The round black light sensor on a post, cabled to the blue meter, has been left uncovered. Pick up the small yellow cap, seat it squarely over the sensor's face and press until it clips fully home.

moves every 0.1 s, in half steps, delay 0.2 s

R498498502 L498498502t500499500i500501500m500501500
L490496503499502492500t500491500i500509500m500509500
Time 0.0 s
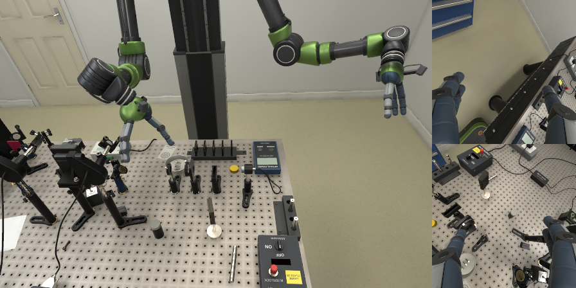C541 R442625392524581447428478435126t500425646i512574647m488574647e413606491 L630625422506580441431460439126t500575645i512426647m488426647e562603503

L476494504500504478500t500488500i500512500m500512500
L454498505501510460500t500489500i500511500m500511500
L432502503502516446500t500489500i500511500m500511500
L411510503505522436500t500489500i500511500m500511500
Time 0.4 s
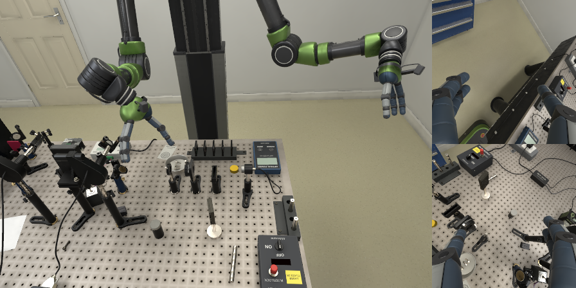C541 R442625392524581447428478435126t500425646i512574647m488574647e413606491 L626625422514579441425470441107t500563646i512439647m488439647e558605504

L395516506505528428500t500489500i500511500m500511500
L385522507510534427500t500489500i500511500m500511500
L381526507512540425500t500489500i500511500m500511500
L379530507515544429500t500489500i500511500m500511500
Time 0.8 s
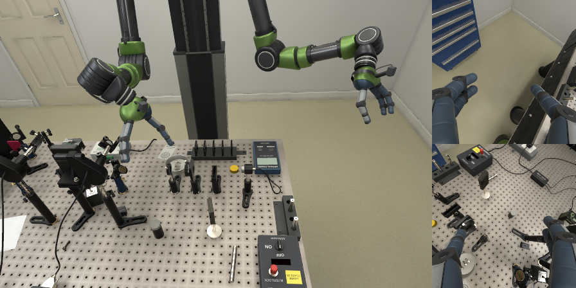C541 R442625392524581447428478435126t500425646i512574647m488574647e413606491 L613628422532573440413499451084t500551646i512450647m488450647e541611510

L379534507517548431500t500489500i500511500m500511500
L381536507519552433500t500493500i500506500m500506500
L383536507521556437500t500491498i500508499m500508499
L387536508521560439500t500497500i500504500m500504500
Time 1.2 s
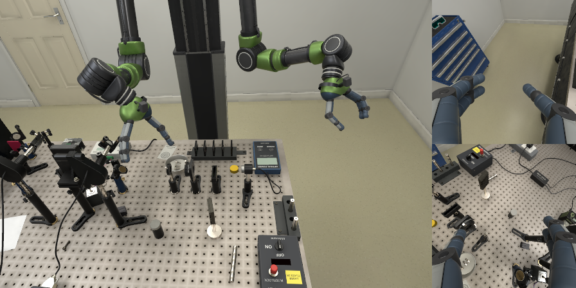C541 R442625392524581447428478435126t500425646i512574647m488574647e413606491 L595633423544564437410537475059t500539646i512462647m488462647e525614519

L389538508520562443500t500491498i500507499m500507499
L393538508520564445500t500479495i500517497m500517497
L397538508520564445500t500494499i500505499m500505499
L399536508520566447500t500506502i500497501m500497501
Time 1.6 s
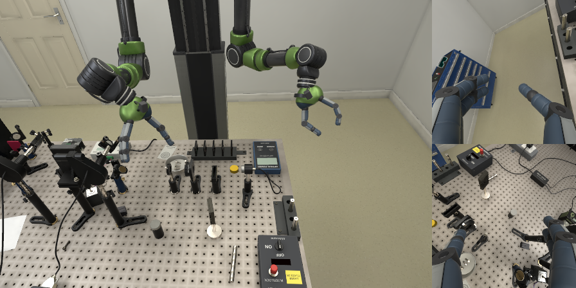C541 R441625392524581447428478435126t500425646i512574647m488574647e413606491 L577639423542557429425565509040t500527644i512471646m488471646e517613529

L401536507520566449500
L403536507520568451500
L407536505520568451500
L409536507520570451500
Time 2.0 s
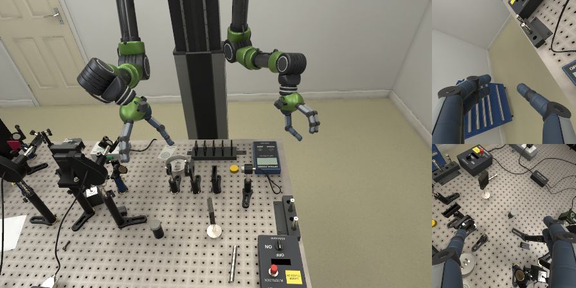C541 R441625392524581447428478435126t500425646i512574647m488574647e413606491 L561644423531555423455580539047t500532646i512469647m488469647e515612537

L411534505520570453500i500499500m500499500
L413534506520570453500
L415534506520570453500
L415534504518572453500
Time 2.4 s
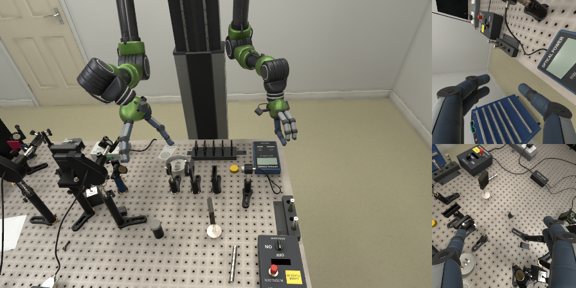C541 R441625392524581447428478435126t500425646i512574647m488574647e413606491 L547650424515558420496581558048t500533646i512468647m488468647e517612542

L417534504517572455500
L417532504517572455500
L419532504517572455500
L421532504515572455500
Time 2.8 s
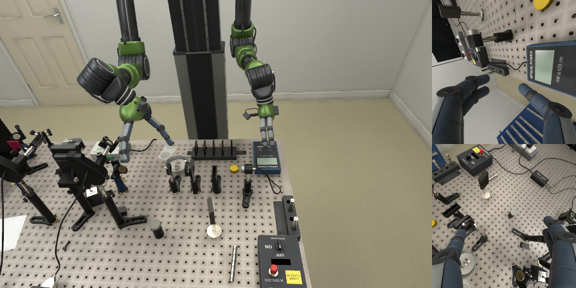C541 R441625392524581447428478435126t500425646i512574647m488574647e413606491 L533656424500564423539571559048t500533646i512468647m488468647e521611543

L422532502516570453500
L424534502516570453500
L426532502516568453500
L432532503515564455500
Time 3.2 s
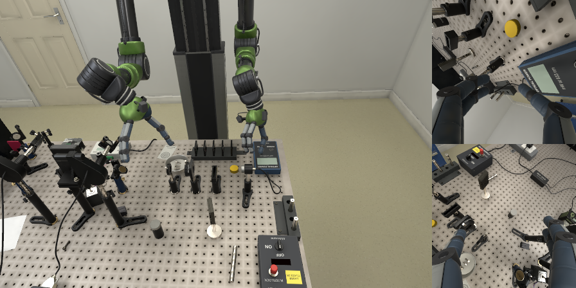C541 R441625392524581447428478435126t500425646i512574647m488574647e413606491 L520662424489572432575551542048t500533646i512468647m488468647e525612541

L438528501513560457500
L446526502513552461500
L454524503511546467500
L462520501510538471500
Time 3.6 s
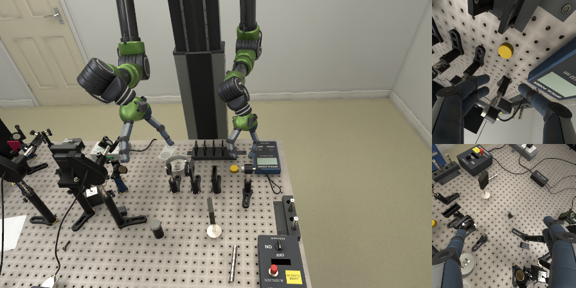C541 R441625392524581447428478435126t500425646i512574647m488574647e413606491 L510667424486581443595528516048t500533646i512468647m488468647e527613536

L472516502508532477500
L482512503505522482500
L490506501
hold
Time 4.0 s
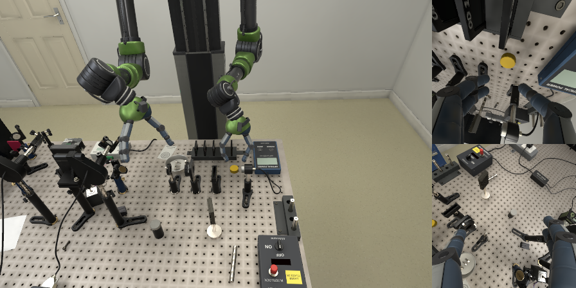C541 R441625392524581447428478435126t500425646i512574647m488574647e413606491 L505670425488585449599514499048t500533646i512468647m488468647e527613533

L498500502500502498500
hold
hold
hold
hold
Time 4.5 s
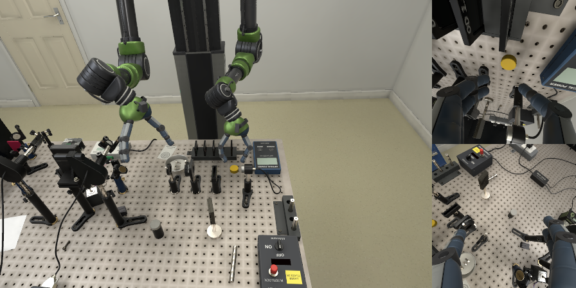C541 R441625392524581447428478435126t500425646i512574647m488574647e413606491 L504670425488586450599511497048t500533646i512468647m488468647e527613532

hold
L502498504
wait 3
L500500502
L500512500
L500528500
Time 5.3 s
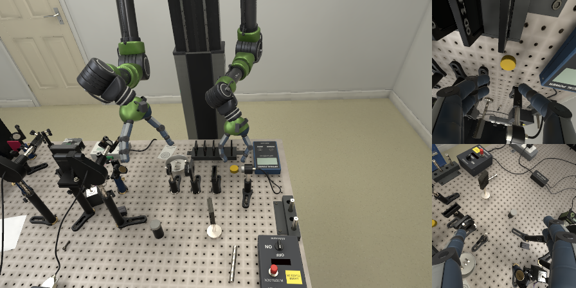C541 R441625392524581447428478435126t500425646i512574647m488574647e413606491 L505671425488586450599511497048t500533646i512468647m488468647e527613533

L500540500
L500546500
L500544500
L500540502
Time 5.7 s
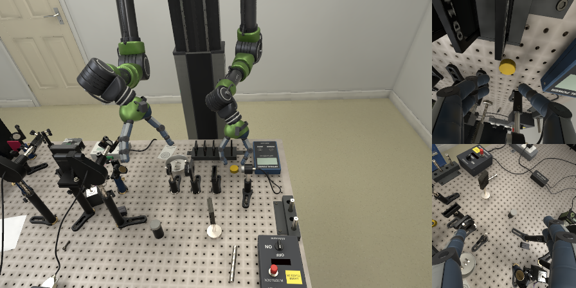C541 R441625392524581447428478435126t500425646i512574647m488574647e413606491 L505676424488586450599511497048t500533646i512468647m488468647e527613532

L500532502
L500526502
L500516502
hold
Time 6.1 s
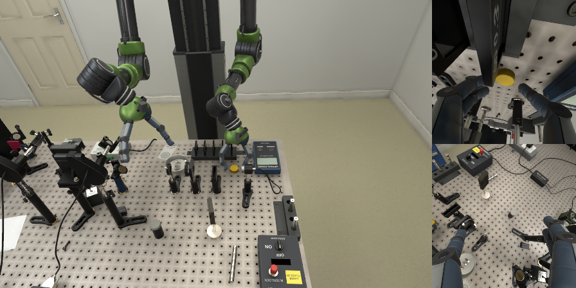C541 R441625392524581447428478435126t500425646i512574647m488574647e413606491 L505682424488586450599511497048t500533646i512468647m488468647e526613531

hold
Lt500496500i500504500m500504500
Lt500488500i500512500m500512500
Lt500488500i500512500m500512500
Lt500494500i500504500m500504500
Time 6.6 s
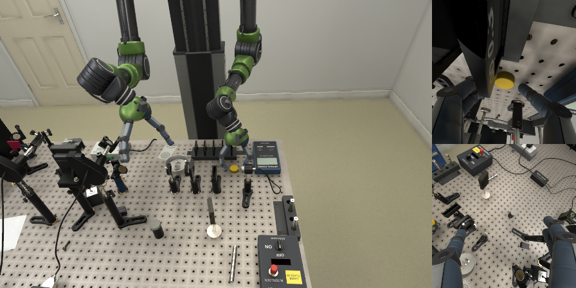C541 R441625392524581447428478435126t500425646i512574647m488574647e413606491 L505682424489586450599511497046t500532646i512469647m488469647e526613531

Lt500491497i500507498m500507498
Lt500480491i500516494m500515494
Lt500472487i500524491m500522492
L500500502t500482492i500520493m500513496
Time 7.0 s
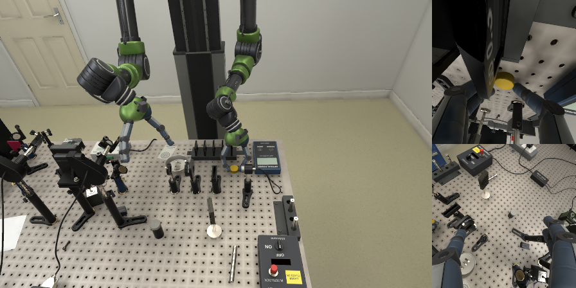C541 R441625392524581447428478435126t500425646i512574647m488574647e413606491 L505683424488586450599511497026t500521645i512477647m488480646e526613531

Lt500490497i500520494m500502500
L500490502t500489497i500522493m500501500
L500478502t500486495i500525492m500504499
L500458502t500483493i500525491m500505498
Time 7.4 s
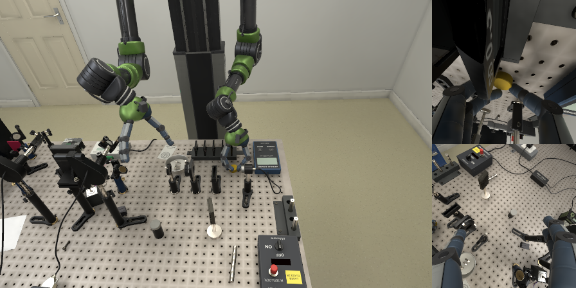C541 R441625392524581447428478435126t500425646i512574647m488574647e413606491 L505683424488586450599512497017t500517643i512475647m488491643e526613531

L500444502t500482493i500526491m500506498
L500452502t500483494m500505498
L500470502t500484494i500525491
Lt500485495i500525492m500504498
